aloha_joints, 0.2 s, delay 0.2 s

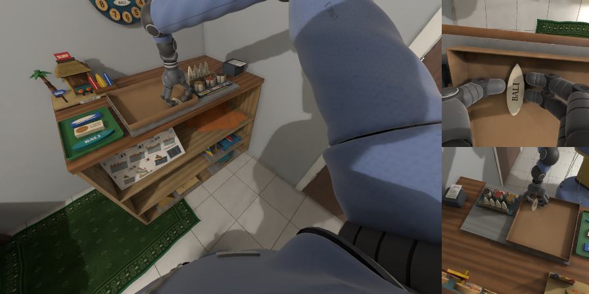R joints 118 8 -121 80 -68 31 41, 869 31 26, 0 0 -100, -49 87 0, 30, tips 0 -27 158, 15 25 160, -15 25 160. Torso joints 461. Base. Camera 134 -21 455, 65 -15 -74, -23 -97 0
[2.053, 0.148, -2.113, 1.401, -1.187, 0.537, 0.712, 0.20, 0.000, -0.027, 0.158, 0.015, 0.025, 0.160, -0.015, 0.025, 0.160, 0.461, 0.000, 0.000, 0.000]

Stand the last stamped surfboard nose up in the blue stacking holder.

[2.053, 0.149, -2.112, 1.403, -1.187, 0.536, 0.713, 0.13, 0.000, -0.022, 0.158, 0.015, 0.021, 0.160, -0.015, 0.021, 0.160, 0.462, 0.000, 0.000, 0.000]
